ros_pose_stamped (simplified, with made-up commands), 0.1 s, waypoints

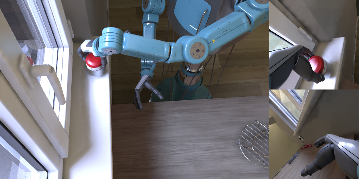R 432 177 966, 5 99 -9, 100 -5 0, 93, tips 15 -7 124, 21 101 125, 4 101 125. L 605 31 1244, 0 0 -100, -45 89 0, 63, tips 15 -6 124, 21 -84 125, 4 -84 125. Camera 830 672 2154, -27 -43 -86, -85 53 0
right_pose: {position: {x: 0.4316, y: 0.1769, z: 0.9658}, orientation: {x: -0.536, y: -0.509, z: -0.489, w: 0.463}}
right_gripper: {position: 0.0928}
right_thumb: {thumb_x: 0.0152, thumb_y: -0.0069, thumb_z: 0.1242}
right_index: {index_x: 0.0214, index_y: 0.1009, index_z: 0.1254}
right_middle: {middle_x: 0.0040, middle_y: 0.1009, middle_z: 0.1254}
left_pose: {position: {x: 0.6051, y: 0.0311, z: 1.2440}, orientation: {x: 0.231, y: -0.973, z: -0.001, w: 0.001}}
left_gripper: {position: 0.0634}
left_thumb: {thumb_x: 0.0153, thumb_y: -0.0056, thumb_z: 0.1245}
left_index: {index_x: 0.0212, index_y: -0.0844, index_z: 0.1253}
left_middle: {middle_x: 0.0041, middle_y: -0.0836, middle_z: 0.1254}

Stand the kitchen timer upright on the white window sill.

right_pose: {position: {x: 0.4311, y: 0.1762, z: 0.9661}, orientation: {x: -0.536, y: -0.509, z: -0.489, w: 0.463}}
right_gripper: {position: 0.0932}
right_thumb: {thumb_x: 0.0145, thumb_y: -0.0070, thumb_z: 0.1242}
right_index: {index_x: 0.0213, index_y: 0.1008, index_z: 0.1254}
right_middle: {middle_x: 0.0041, middle_y: 0.1002, middle_z: 0.1253}
left_pose: {position: {x: 0.6131, y: 0.0279, z: 1.2400}, orientation: {x: 0.230, y: -0.973, z: -0.001, w: -0.003}}
left_gripper: {position: 0.0484}
left_thumb: {thumb_x: 0.0162, thumb_y: -0.0227, thumb_z: 0.1235}
left_index: {index_x: 0.0204, index_y: -0.0734, index_z: 0.1245}
left_middle: {middle_x: 0.0042, middle_y: -0.0777, middle_z: 0.1246}
